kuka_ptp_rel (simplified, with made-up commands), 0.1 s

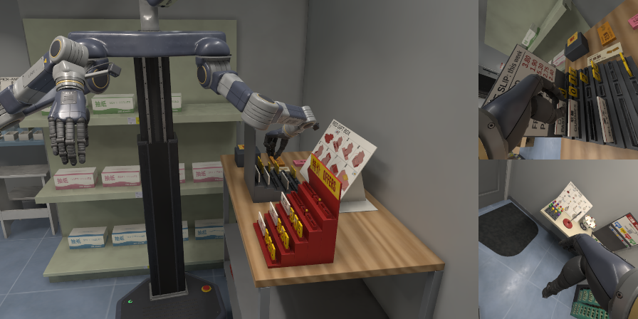R joints 43 81 -59 101 57 -97 44, 532 -192 415, 0 0 -100, 100 0 0, 96, tips 15 -12 123, 21 106 124, 4 106 125, -13 107 122, -28 104 102. L joints 21 73 109 97 -119 -76 83, 55 458 179, -9 -24 -97, 95 28 -16, 13, tips 15 -33 124, 23 -60 125, 6 -61 125, -10 -40 66, -22 -39 60. Torso joints 701. Base. Camera 1415 -47 700, -91 24 -35, 25 97 1

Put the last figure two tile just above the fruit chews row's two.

R: PTP_REL {A1 -0.02, A2 0.08, A3 0.06, A4 -0.05, A5 0.06, A6 -0.05, A7 -0.02}
L: PTP_REL {A1 5.71, A2 -0.69, A3 -0.98, A4 -3.55, A5 -0.25, A6 -3.43, A7 4.78}
